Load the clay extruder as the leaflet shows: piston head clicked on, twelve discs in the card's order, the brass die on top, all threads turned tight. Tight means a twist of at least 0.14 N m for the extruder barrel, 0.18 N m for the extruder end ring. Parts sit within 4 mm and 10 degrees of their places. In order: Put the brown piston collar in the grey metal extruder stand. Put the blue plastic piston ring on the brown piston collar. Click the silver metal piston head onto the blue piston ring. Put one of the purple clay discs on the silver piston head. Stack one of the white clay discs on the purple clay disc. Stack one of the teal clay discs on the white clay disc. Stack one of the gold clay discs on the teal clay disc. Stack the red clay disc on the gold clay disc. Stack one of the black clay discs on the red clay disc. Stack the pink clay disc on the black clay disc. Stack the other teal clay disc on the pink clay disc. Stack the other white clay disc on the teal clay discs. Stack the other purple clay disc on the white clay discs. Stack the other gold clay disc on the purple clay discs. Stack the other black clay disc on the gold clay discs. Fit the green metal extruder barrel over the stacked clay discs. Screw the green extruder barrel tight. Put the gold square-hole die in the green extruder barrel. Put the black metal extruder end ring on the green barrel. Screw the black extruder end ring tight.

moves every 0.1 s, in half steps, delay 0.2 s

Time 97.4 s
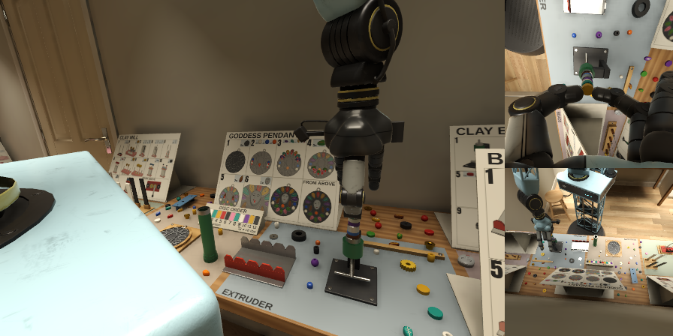C516 R542550347502600503545496589012t500479658i530615665m500515660r470610667e494378318

hold
hold
R502500499i500501499
R500498500t500501500m500499500
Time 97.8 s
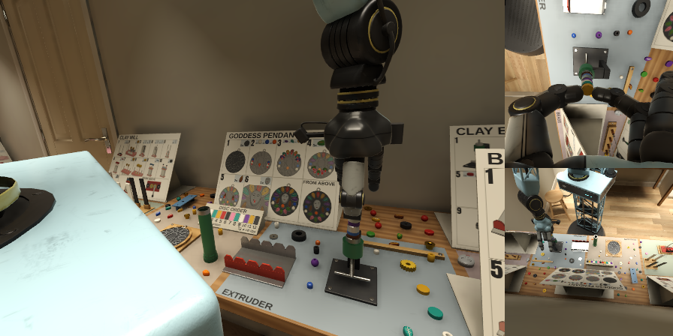C516 R542551347502600503545496589012t500479658i530615665m500515660r470610667e495378318

R500498500t500499500i500501500m500501500
R500496500
R503486500t500498500m500502500
R509476505t500496500i500505496m500506500r500506496
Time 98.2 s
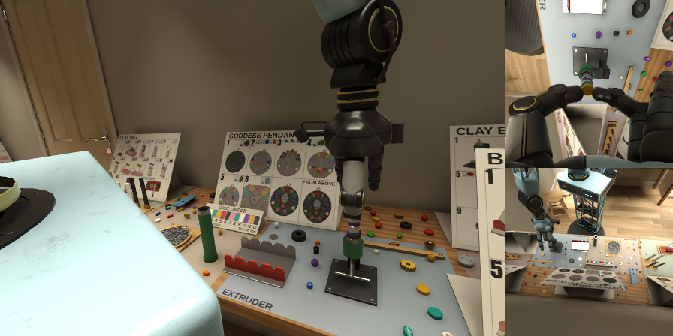C516 R542551347502600503545496589012t500479658i530614666m500515660r470610667e495378318

R526482515499498498500t500493500i500507494m500509500r500509494
R546498527499494498500i500507494m500508500r500510493
R567518540499492498500t500496500i500506495r500508494
R581534547497490497500r500506495
